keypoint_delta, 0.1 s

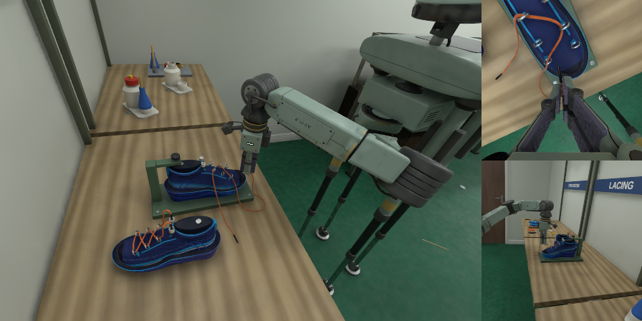R 67 461 522, 0 100 0, 20 0 98, 2. Base. Camera 577, 6 64 77, 100 -10 0

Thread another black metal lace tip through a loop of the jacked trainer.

R493504516496500504495500495 B500500500
